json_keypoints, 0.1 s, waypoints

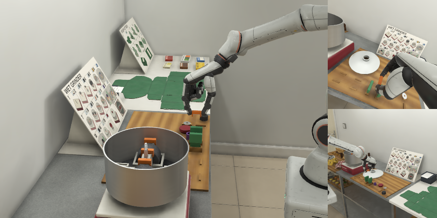R 535 -82 948, -4 26 -96, 99 16 0, 17, tips 22 40 176, 22 91 178, 9 64 89, -15 61 79, -31 59 72. Base. Camera 266 1207 1541, 27 -87 -41, -95 -30 1
{"arm": {"points": [540.2, -113.4, 1063.2, 516.9, -84.8, 947.5, 553.4, -79.0, 947.5], "thumb": [21.8, 39.5, 176.4], "index": [21.7, 91.4, 178.3], "middle": [9.4, 64.0, 89.3], "ring": [-14.7, 61.2, 79.4], "little": [-31.1, 59.1, 71.9]}, "base": [0.0, 0.0, 0.000]}

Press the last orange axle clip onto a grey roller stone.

{"arm": {"points": [544.5, -40.7, 1095.7, 527.8, -11.0, 980.1, 549.4, -7.2, 980.1], "thumb": [23.2, 52.6, 173.4], "index": [22.6, 78.7, 174.6], "middle": [9.4, 64.1, 89.3], "ring": [-15.0, 61.8, 79.0], "little": [-30.1, 58.4, 72.7]}, "base": [-0.1, 0.8, 0.000]}
